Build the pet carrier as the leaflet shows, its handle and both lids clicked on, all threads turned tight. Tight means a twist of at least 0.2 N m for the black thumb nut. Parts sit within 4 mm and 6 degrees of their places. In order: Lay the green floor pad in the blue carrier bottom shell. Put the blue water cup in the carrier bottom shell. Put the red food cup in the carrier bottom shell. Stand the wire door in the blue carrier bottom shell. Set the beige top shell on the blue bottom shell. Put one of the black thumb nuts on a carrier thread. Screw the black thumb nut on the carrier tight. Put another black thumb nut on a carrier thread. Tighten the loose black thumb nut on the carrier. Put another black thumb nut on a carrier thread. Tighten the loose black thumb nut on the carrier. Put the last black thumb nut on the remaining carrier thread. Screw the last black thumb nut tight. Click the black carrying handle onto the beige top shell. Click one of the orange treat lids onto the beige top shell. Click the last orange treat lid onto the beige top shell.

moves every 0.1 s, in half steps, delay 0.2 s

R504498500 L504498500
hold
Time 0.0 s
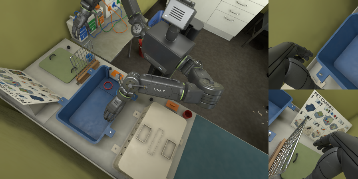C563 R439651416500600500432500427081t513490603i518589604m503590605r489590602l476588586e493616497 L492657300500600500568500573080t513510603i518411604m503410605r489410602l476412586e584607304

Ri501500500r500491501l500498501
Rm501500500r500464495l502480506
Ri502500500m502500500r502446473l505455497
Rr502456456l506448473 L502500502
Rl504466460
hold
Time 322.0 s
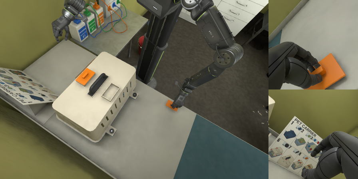C563 R418640390480595476439469427018t512518605i512561605m506537562r492534555l482533550e431604493 L599720334498600495547505588008t512470604i520451605m505450605r492466553l482467549e622605354

L496474502500502500500r500500498l501499498
L482450501500508500500r500500498l500500498
L466428498500514500500
L437406494500526500500r500500498l500500498
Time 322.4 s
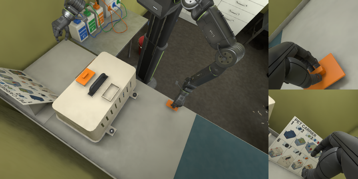C563 R418640390480595476439469427018t512518605i512561605m506537562r492534555l482533550e431604493 L597715334498600496549505587007t512470605i521451606m505450605r492466551l482466546e624601355

L415394492500534502500
L397388489500544502500
L387386490500548502500r500499498l500499498
L381384488500550502500
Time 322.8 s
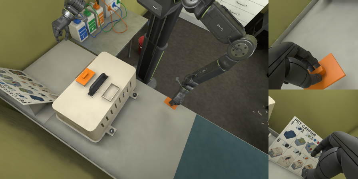C563 R418640390480595476439469427018t512518605i512561605m506537562r492534555l482533550e431604493 L584699332497600496565505576007t512470605i521451606m505450605r492466549l482466545e629589356

L381386488500550502500
L385390490500548502500
L391398491500544502500r499499499
L397402491500542502500
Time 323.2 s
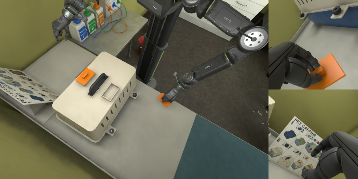C563 R418640390480595476439469427018t512518605i512561605m506537562r492534555l482533550e431604493 L567683330497600497581504558007t512470605i521451606m505450605r492465548l482465543e632582358

L401406491500540502500
L401406491500542502500
L395402491500544504500
L387394494500548504500
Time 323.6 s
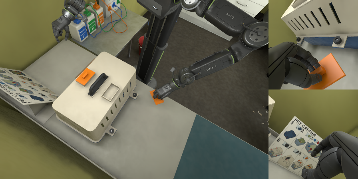C563 R418640390480595476439469427018t512518605i512561605m506537562r492534555l482533550e431604493 L548665328496600498593504535007t512470605i521451606m505450605r491464547l482465543e630579356

L379392494500552504500
L373394493502554502500
L367408491502556502500
L361424487500560502500
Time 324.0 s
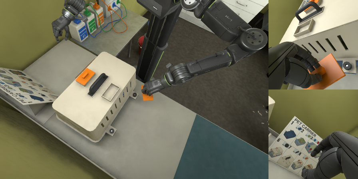C563 R418640390480595476439469427018t512518605i512561605m506537562r492534555l482533550e431604494 L531650326495600499599505511007t512470605i521451606m505450605r491464547l482465543e624589352

L353446486500562502500
L347464488498564500500e310564455
L355484492500560500500e315524463
L373500495498552500500e336490471
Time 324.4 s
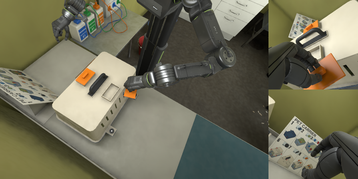C563 R418640390480595476439469427018t512518605i512561605m506537562r492534555l482533550e431604494 L507640323495600502597506477007t512470605i521451606m505450605r491464547l482465543e599606344

L410512496498538500500e381480484
L446516498496524500500e423484493
L476514498e460492499
hold
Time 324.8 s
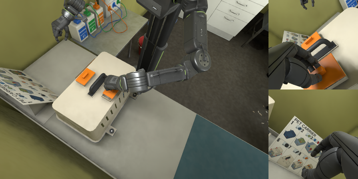C563 R417640390480595476439469427018t512518605i512561605m506537562r492534555l482533550e431604494 L489641322496600504588506453007t512470605i521451606m505450605r491464547l482465543e577605340

hold
hold
hold
L502502504500498500500
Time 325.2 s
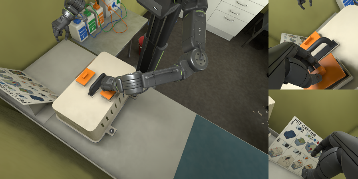C563 R418640390480595476439469427018t512518605i512561605m506537562r492534555l482533550e431604494 L488642322495600503587505451007t512470605i521451606m505450605r491464547l482465543e575604340

L502506506500494498500
L504512506500490496500
L505516508500488496500
L502518506500490496500
L502518504
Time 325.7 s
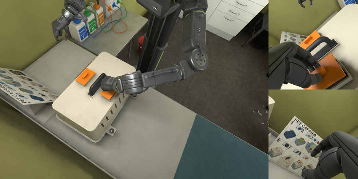C563 R418640390480595476439469427018t512518605i512561605m506537562r492534555l482533550e431604494 L488644322497600502589504455007t512470605i521451606m505450605r491464547l482465543e576605340

L502516502
L502512502
hold
hold
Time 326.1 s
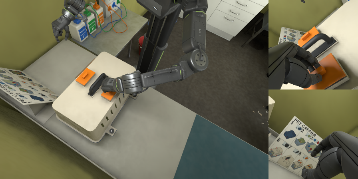C563 R418640390480595476439469427018t512518605i512561605m506537562r492534555l482533550e431604494 L488647322498600502590503457007t512470605i521451606m505450605r491464547l482465543e576606341

hold
hold
L500502502t503487496i498508497
L500506502
L502508504
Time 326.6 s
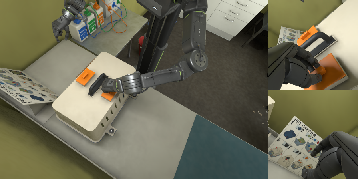C563 R418640390480595476439469427018t512518605i512561605m506537562r492534555l482533550e431604494 L488648322498600502590503457007t513470605i521451606m505450605r491464547l482465543e576606341

L502512504
L502516502
L502518502
L502522502
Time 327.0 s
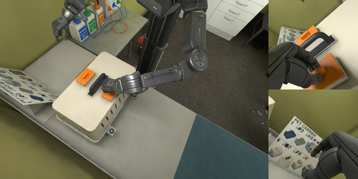C563 R418640390480595476439469427018t512518605i512561605m506537562r492534555l482533550e431604494 L488648323498600502590503457007t513471605i520451605m505450605r491464547l482465543e576607341

L502526502
L502530500t501488496i499506498
L502534500
L502538500502500498500
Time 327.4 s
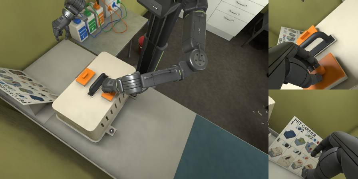C563 R418640391480595476440469427018t512518605i512561605m506537562r492534555l482533550e431604493 L488648323497600502590503458007t512470605i520451605m505450605r491464547l482465543e575607341

L500502498500500500500
hold
L500502498502500500500
hold
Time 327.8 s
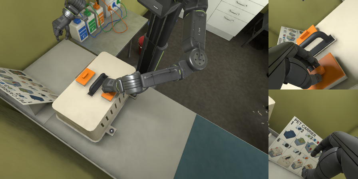C563 R418640391480595476439469427018t512518605i512561605m506537562r492534555l482533550e431604493 L488648323498600502591503458007t512470604i520451605m505450605r491464547l482465543e575607341

L502502502500500500500
hold
L502500502500500500500t500491498i499504499m500503499
L504492502t500497500i500501500m500501500
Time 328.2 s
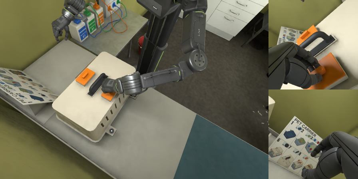C563 R418640390480595476439469427018t512518605i512561605m506537562r492534555l482533550e431604494 L488648322498600502590503457007t513471604i521451605m505450605r491464547l482465543e575607341

L506480504t500501500i500499500m500499500
L515458513i500499500m500499500
L528438528500500500500t500502499i500499499m500499499
L554424550t500503500i500497500m500498500
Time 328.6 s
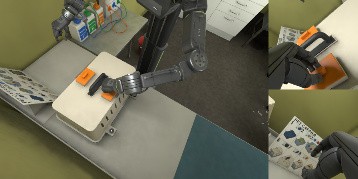C563 R417640390480595476439469427018t512518605i512561605m506537562r492534555l482533550e431604494 L488646323498600503590503457010t513472605i521449606m506448605r491464547l482465543e577606340

L573422571t500509500i500491500m500492500r500502502l500501503
L590422588t500513500i499486500m500486500r500501505
L599426595502500498500t500517500i499483500m500483500r500501504l501502505e607454509
L599430597m500488500l501501503
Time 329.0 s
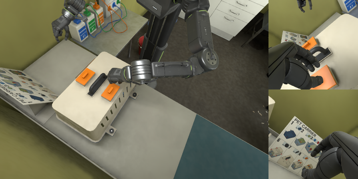C563 R418640390480595476439469427018t512518605i512561605m506537562r492534555l482533550e431604494 L498633332498600502591503458025t513479605i521442606m506441605r491466549l481466545e590601340

L592436590r500500502l500500502
L571450573l500500501
L550466551r500500502l500500501
R500500502 L528482528l501500501
